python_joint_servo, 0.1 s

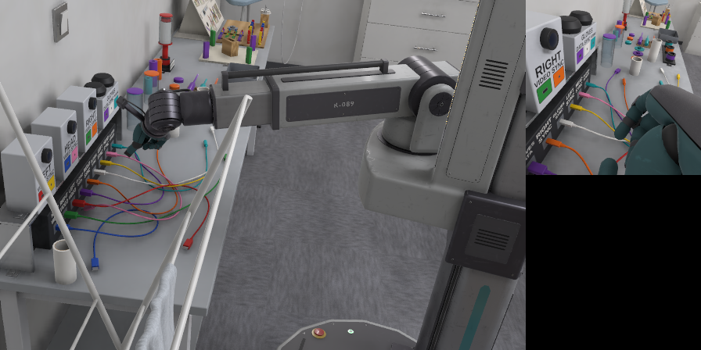R joints -28 83 102 -46 -76 129, 685 183 189, 49 7 -87, 15 -99 0, 8, tips 18 28 104, 18 67 105, 6 36 86, -8 30 77, -18 32 68. Torso joints 701. Base. Camera 51 1366 874, 22 -85 -48, -95 -30 10
arm.servo_j([-0.496, 1.456, 0.102, -0.810, -1.323, 2.249])
arm.gripper.move(0.008)
arm.move_thumb(0.018, 0.028, 0.104)
arm.move_index(0.018, 0.067, 0.105)
arm.move_middle(0.006, 0.036, 0.086)
arm.move_ring(-0.008, 0.030, 0.077)
arm.move_little(-0.018, 0.032, 0.068)
torso.move(0.701)
base.move(0.000, 0.000, 0.000)

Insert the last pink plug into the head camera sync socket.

arm.servo_j([-0.520, 1.404, 0.100, -0.821, -1.392, 2.389])
arm.move_thumb(0.018, 0.029, 0.104)
arm.move_index(0.018, 0.068, 0.105)
arm.move_middle(0.006, 0.036, 0.087)
arm.move_ring(-0.008, 0.031, 0.078)
arm.move_little(-0.018, 0.032, 0.071)
